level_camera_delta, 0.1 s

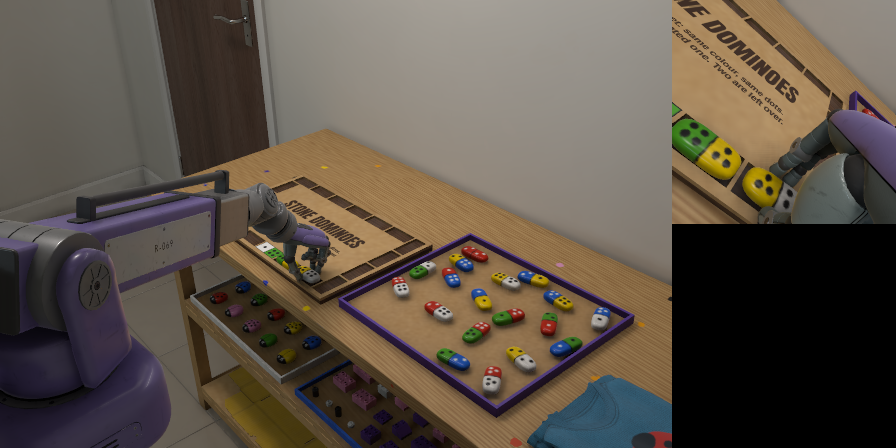R -108 849 1318, 0 100 0, 79 0 62, 26, tips 15 26 122, 23 67 123, 6 67 123, -7 28 65, -16 31 57. Base. Camera 883, -3 49 87, 100 6 0

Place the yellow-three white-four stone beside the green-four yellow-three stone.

R500498500500500500501t500500500i500500500m500500500r500500499l499500500
